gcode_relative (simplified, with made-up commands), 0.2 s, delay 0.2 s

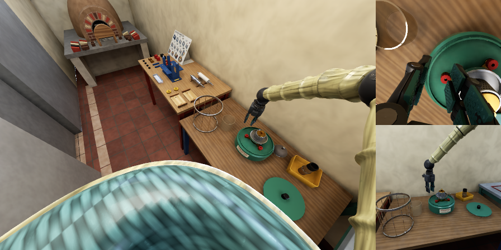R 836 95 916, -1 0 -100, 16 -99 0, 34. Base. Camera 106 48 1621, 46 40 -79, 66 -75 0

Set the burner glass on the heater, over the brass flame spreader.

G91 G1 X7.0 Y32.3 Z-19.7
